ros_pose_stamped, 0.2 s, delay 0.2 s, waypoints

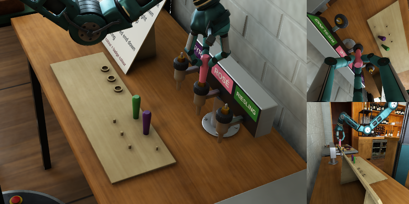R 554 224 260, 2 1 -100, -96 29 -1, 17, tips 0 -16 150, 15 9 150, -14 8 151. Base. Camera 709 -799 1010, -20 72 -66, 95 30 4
pose: {position: {x: 0.5545, y: 0.2245, z: 0.2600}, orientation: {x: -0.596, y: 0.803, z: -0.002, w: 0.009}}
gripper: {position: 0.0169}
thumb: {thumb_x: 0.0000, thumb_y: -0.0165, thumb_z: 0.1503}
index: {index_x: 0.0150, index_y: 0.0086, index_z: 0.1503}
middle: {middle_x: -0.0142, middle_y: 0.0082, middle_z: 0.1506}
base: {forward: 0.0000, left: 0.0000, turn_left: 0.000}

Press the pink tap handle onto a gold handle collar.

pose: {position: {x: 0.5547, y: 0.2246, z: 0.2621}, orientation: {x: -0.597, y: 0.802, z: -0.001, w: 0.000}}
gripper: {position: 0.0295}
thumb: {thumb_x: 0.0000, thumb_y: 0.0145, thumb_z: 0.1296}
index: {index_x: -0.0238, index_y: -0.0132, index_z: 0.1162}
middle: {middle_x: 0.0246, middle_y: -0.0127, middle_z: 0.1167}
base: {forward: -0.0002, left: 0.0000, turn_left: 0.000}
